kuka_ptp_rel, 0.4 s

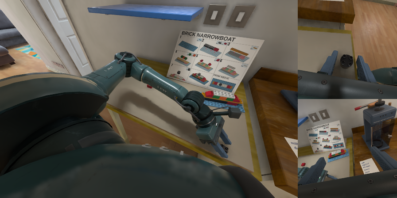R joints 49 75 17 138 -86 86 39, 346 -274 388, 87 33 -38, 34 -94 -5, 110. L joints 79 33 -98 118 -101 30 -4, 357 -76 44, 2 -79 -62, -100 -3 0, 46. Torso joints 355. Base. Head 41 47. Camera 89 53 423, 51 45 -73, 66 -75 0

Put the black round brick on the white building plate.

L: PTP_REL {A1 -0.68, A2 -0.06, A3 -0.30, A4 -0.34, A5 -0.60, A6 -0.37, A7 -0.24}
